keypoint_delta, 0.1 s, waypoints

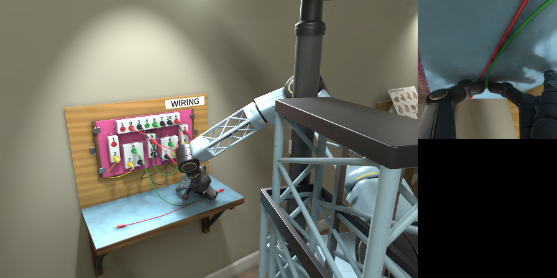R -32 591 1113, 19 82 54, -84 -15 52, 4, tips 0 -17 158, 30 118 162, 0 11 160, -30 118 163. Base. Camera 1342, 0 29 96, 100 1 0

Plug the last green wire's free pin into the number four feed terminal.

R500501500496500503504501498t500517490i500485510m500475483r500485510 B500500500
